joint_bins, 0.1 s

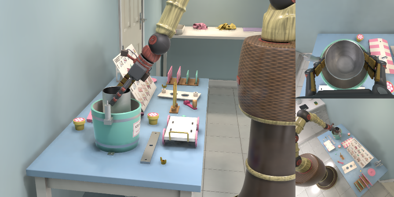R joints -29 40 33 79 -107 21 -46, 734 282 196, 62 -4 -78, -7 -100 0, 109. Torso joints 398. Base. Camera 543 1639 662, 4 -94 -33, -100 -5 0

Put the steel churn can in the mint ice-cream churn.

128 129 129 126 127 128 129 192 128 128 128 128
